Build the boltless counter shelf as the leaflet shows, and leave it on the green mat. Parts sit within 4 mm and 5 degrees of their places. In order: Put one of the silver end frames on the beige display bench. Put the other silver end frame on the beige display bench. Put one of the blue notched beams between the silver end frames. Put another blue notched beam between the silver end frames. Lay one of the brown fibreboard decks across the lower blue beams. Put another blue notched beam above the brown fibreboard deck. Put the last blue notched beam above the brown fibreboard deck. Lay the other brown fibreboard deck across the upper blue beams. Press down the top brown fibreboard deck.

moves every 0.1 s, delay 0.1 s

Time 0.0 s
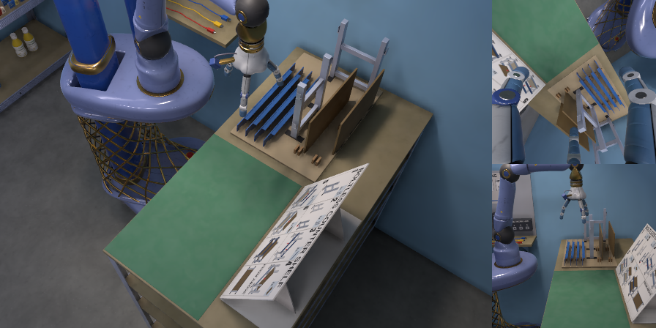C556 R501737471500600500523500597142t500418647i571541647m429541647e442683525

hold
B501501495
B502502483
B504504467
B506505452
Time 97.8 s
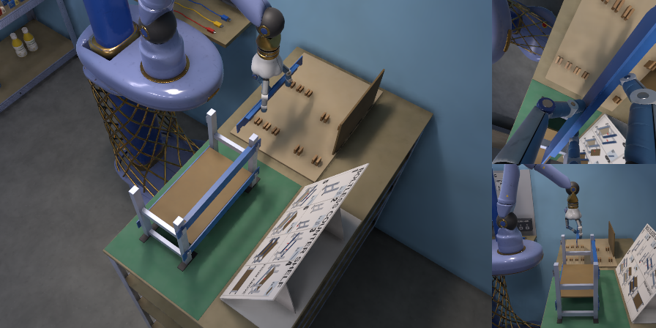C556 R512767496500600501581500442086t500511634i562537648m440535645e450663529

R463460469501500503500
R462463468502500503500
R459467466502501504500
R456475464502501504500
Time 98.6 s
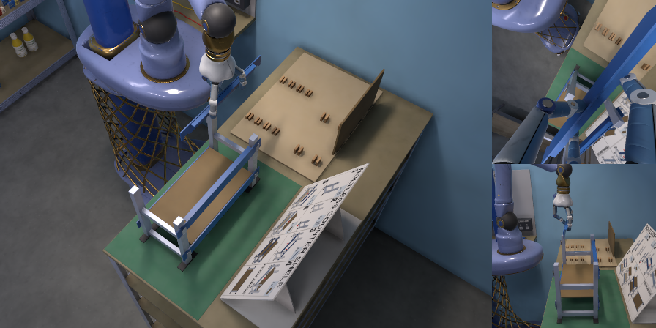C556 R477742470494600506580508441086t500511634i562537648m440535645e439661533

R449504462501501502500
R450508462500500502500
R454511462500500502500
R463514465
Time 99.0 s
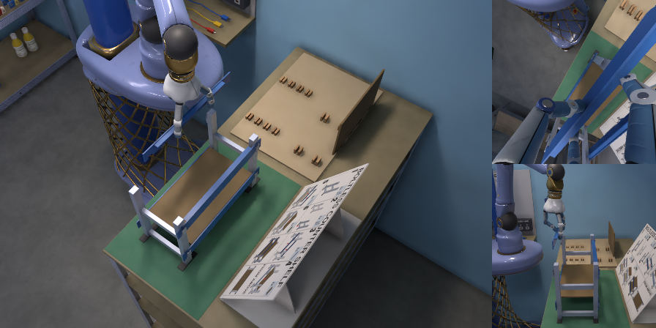C556 R456744454492599507580511441086t500511634i562537648m440535645e439662525

R474516469
R487515477
R498513485
R502508492499500501500
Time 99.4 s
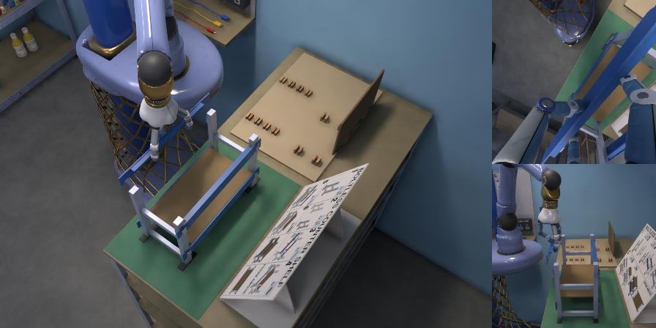C556 R445750442491599508580512441086t500511634i562537648m440535645e441665514

hold
hold
hold
hold
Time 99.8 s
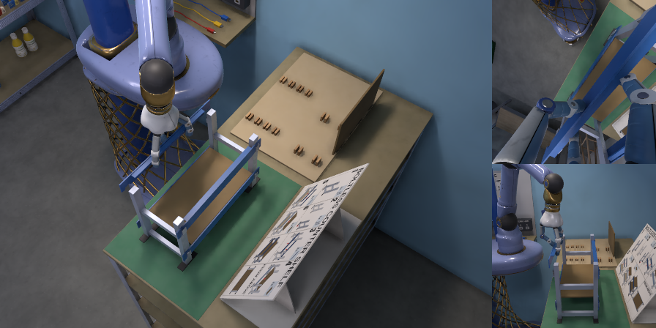C556 R445752440490599507580512441086t500511634i562537648m440535645e442666512

hold
R499499501
hold
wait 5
R503505498500500497500
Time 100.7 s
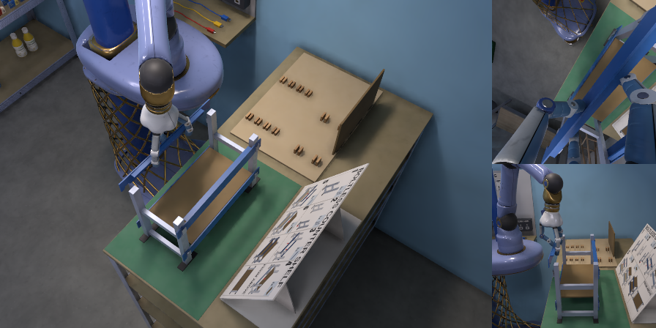C556 R445752440490599507580512441086t500511634i562537648m440535645e441666513

R506510496500499494500
R506511495
R505510496
R504510498
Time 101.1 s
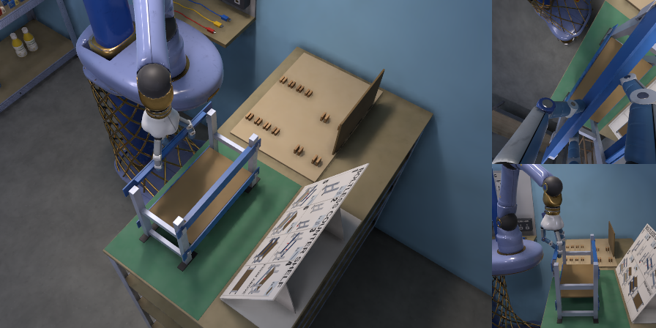C556 R447755439495600507581508442086t500511634i562537648m440535645e441667511

R502511499500500501500
R500511500501500501500
R500511500501500501500
R500509500
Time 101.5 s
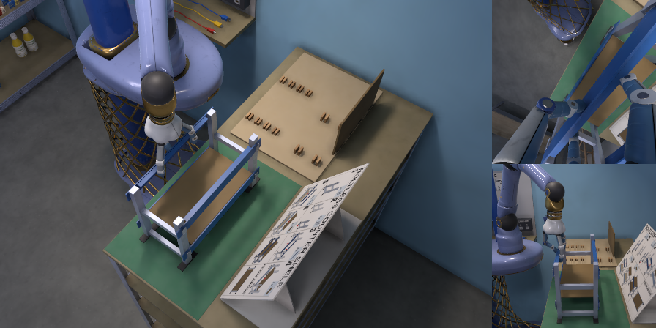C556 R448760438494600508581509442086t500511634i562537648m440535645e443668508

R500507500
hold
R500501500
hold
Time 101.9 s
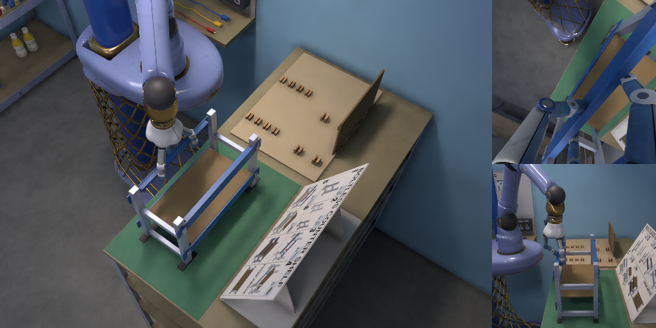C556 R448763438494599508581510442086t500511634i562537648m440535645e443668507

hold
Rt500491507i504502500m496502501
Rt500475515i502501501m498501501
Rt500474515m499501502
Rt500475511i503502500m497502500
Rt500496502m496502500
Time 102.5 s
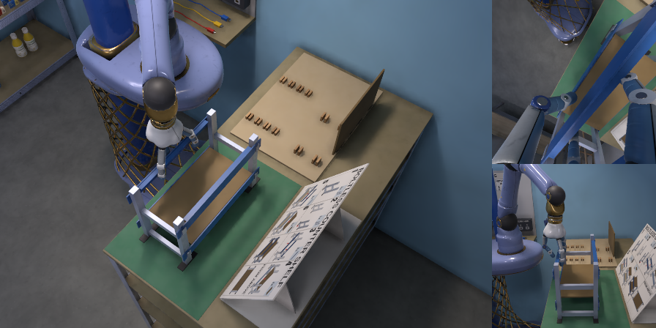C556 R448763438494599508581510442089t500492646i565539648m437536646e443668507

Rt500506498i504502499
Rt500510496i501500499
Rt500507497i499499500
hold
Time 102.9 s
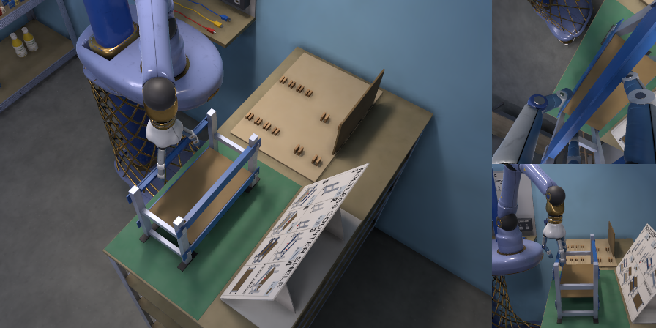C556 R448763438494599508581510442095t500490647i569541647m433538646e443668507

hold
R502489498
R505478498
R513474502
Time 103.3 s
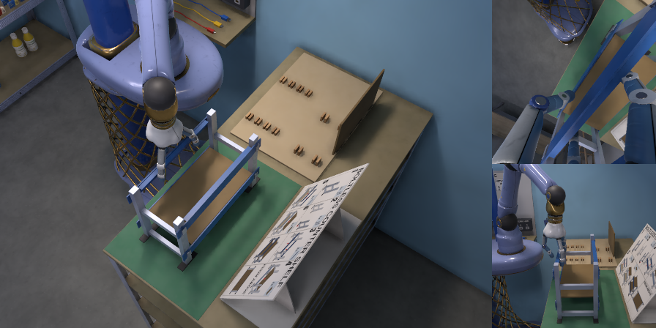C556 R448761438494599508581510442092t500493646i567540647m433538646e443668507

R522476508t500499500
R535480516500500500500t500499501
R547482522499500499500i500500499m499501500
R554485527
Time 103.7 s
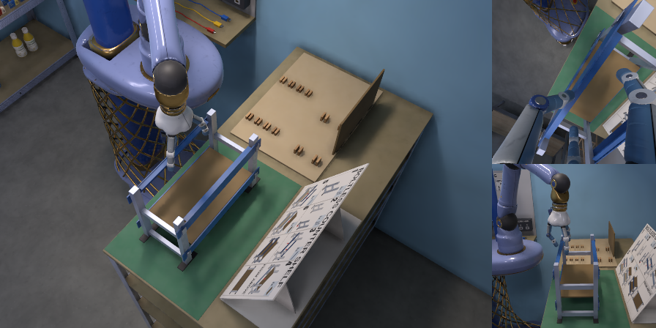C556 R457751441494600508581509442093t500492646i567540647m433538646e444666512

R556486528499500498500i501500499
R557488528
R557489528499500498500
R557493528499500498500
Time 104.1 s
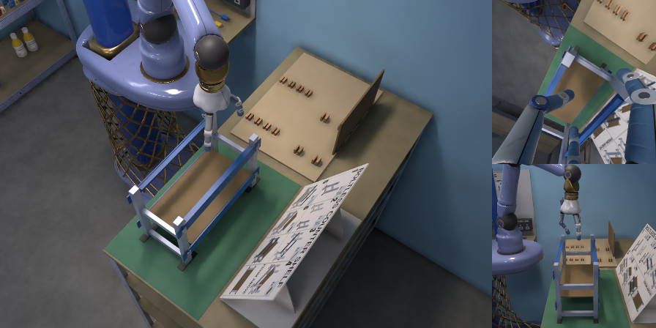C556 R480745452495600506581507442094t500492647i567539647m432539646e447665519

R557496529499500497500
R558500528499500497500
R557504528498500497500
R557509527497500497500
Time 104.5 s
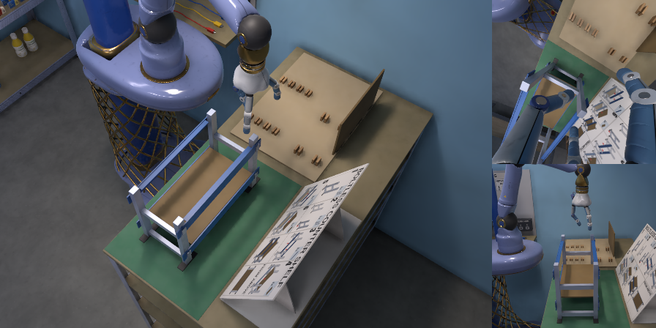C556 R504744464498600504581504441094t500492647i568539647m432539646e452665520

R556513527497500496500
R555516526497500496500
R554519526497500496500
R555520527497500495500
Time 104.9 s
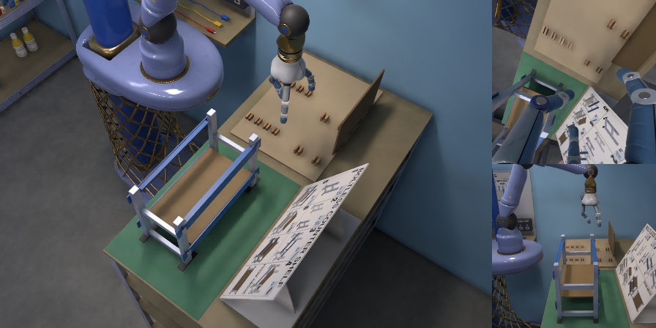C556 R528748475501600500581499441094t500492647i568539647m432539646e462668519

R555520527497500495500
R554519527497500496500
R554518527497500496500
R554516527497500496500
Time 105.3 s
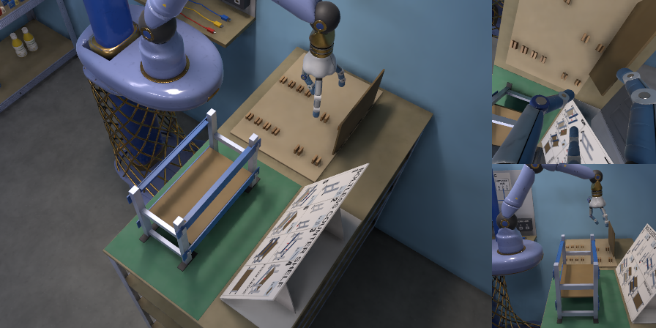C556 R551757486506600496580492441094t500492647i568539646m432539646e475675519

R553515527498499496500
R547515524498499497500
R540515519498500497500
R528513512
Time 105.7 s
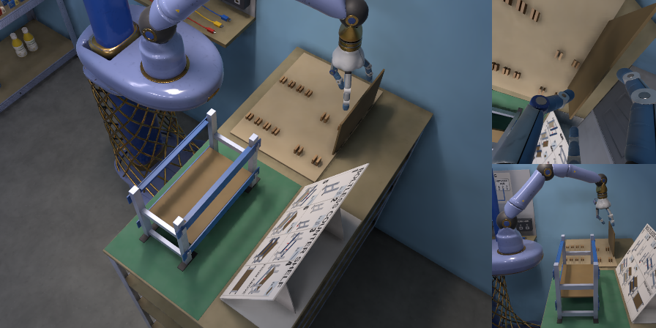C556 R573763497510599493580488442094t500492647i568539646m432539646e490685521

R517511506
R508507501
hold
hold
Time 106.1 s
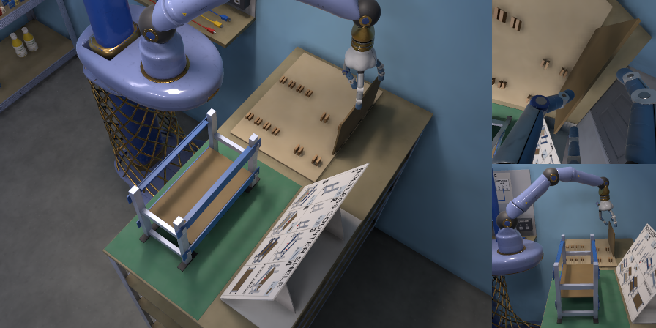C556 R582768501511599491580486442094t500492647i568539646m432539646e497692523

hold
hold
hold
R500500499
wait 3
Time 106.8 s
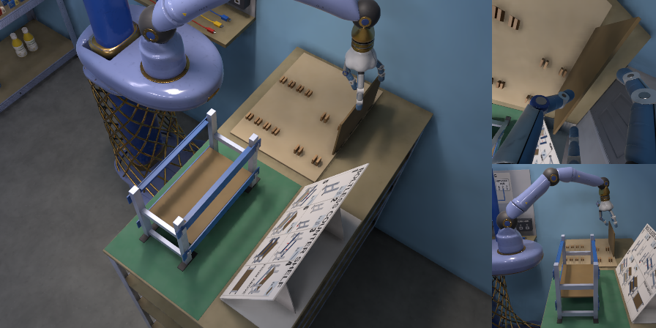C556 R582768501512599491580485442094t500492647i568539646m432539646e497692523

Ri495497500m506497501
hold
Ri495497500m506497500
Rm503498500
Ri499499500
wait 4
R502504498503500505500
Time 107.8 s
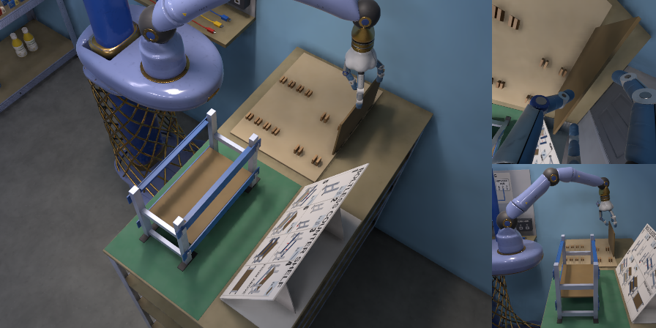C556 R582768501512599491580485442084t500492647i562536647m439536647e497692523

R503510497506500509500
R503517497506500508500
R500519499504500505500
R499519501
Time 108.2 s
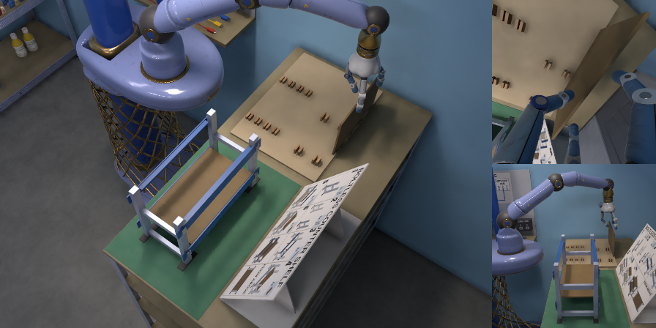C556 R583771500503600497581496441084t500492647i562536647m439536647e502700520

R499520501
R498517501
R498512501
R498506501
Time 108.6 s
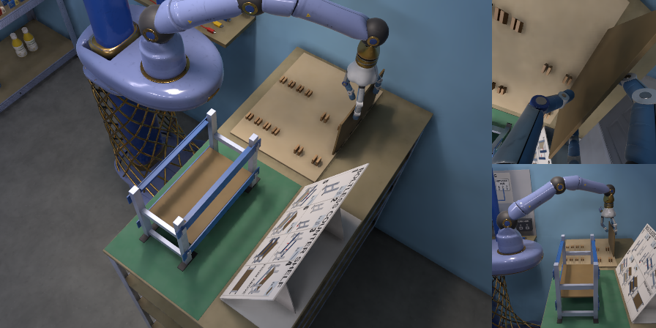C556 R582780500501600499581499441084t500492647i562536647m439536647e504703519

hold
hold
hold
Rt500517489
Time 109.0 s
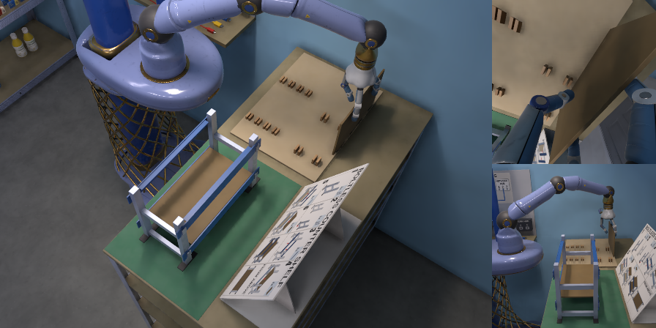C556 R582781501501600499581499441084t500492647i562536647m439536647e504703519

hold
Rt500516489
R500500500t500514487
Rt500514486
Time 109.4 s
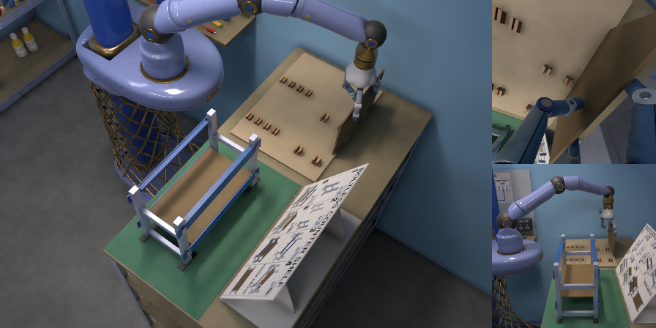C556 R582781501501600499581499441085t500509635i562536647m439536647e504703519

Rt500511487
Rt500511485
Rt500511484i499498500m500498500
Rt500510484i499496500m500496500
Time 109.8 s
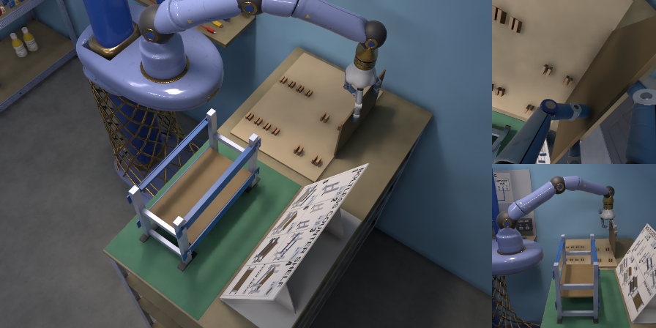C556 R582781501501600499581499441094t500520625i562538646m439538646e504703519

Rt500508491i498491502m500492501
Rt500506493i497489502m502490502
Rt500505494i496488502m503488502
hold
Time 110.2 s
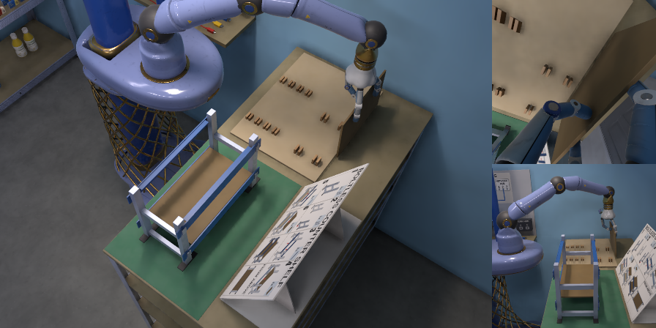C556 R582781501501600499581499441094t500520624i561539646m438539646e504703519

hold
hold
R500498501
hold
hold
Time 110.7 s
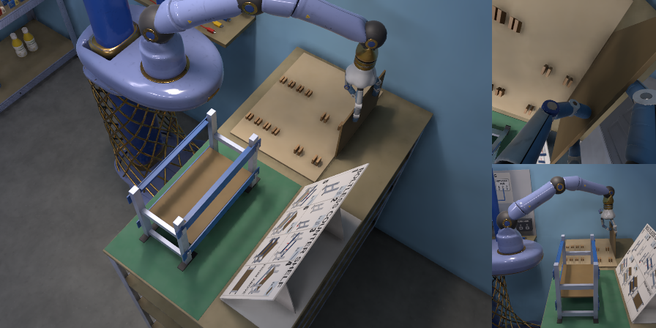C556 R582781501501600499581499441092t500519625i561537646m439537646e504703519

hold
R500489500
R498479498501501501500
R488472493503508503500
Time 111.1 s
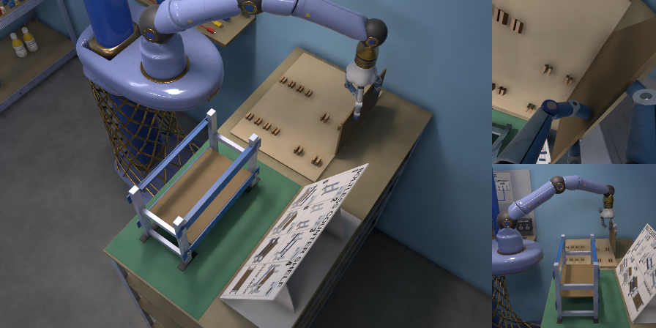C556 R582778501501600499581499441091t500518625i561537646m439537647e503703519

R476469485506517506500
R465467477509526509500
R457468472512532510500
R453470469515535509500
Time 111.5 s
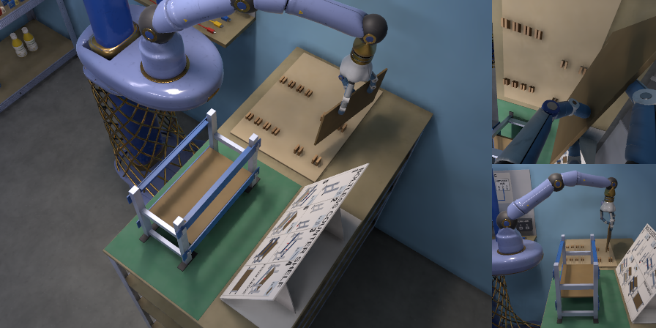C556 R571766494493599510561512422091t500518625i560537646m439537647e500699516

R451471469516535508500
R450471469517535506500
R450472470518536504500
R449472470519536502500
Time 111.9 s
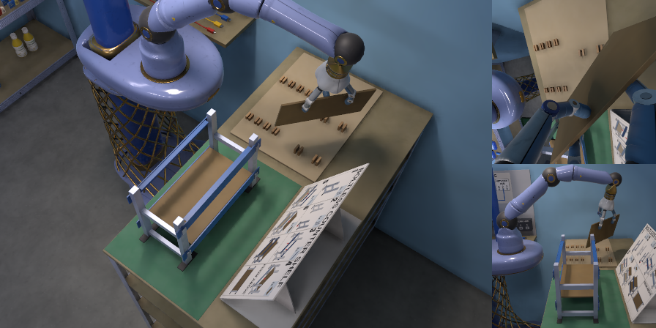C556 R551754483496593536515536408091t500518625i560537646m439537647e487690505

R448471470519535500500
R448471471518535498500
R448470473517536496500
R448470474516535493500
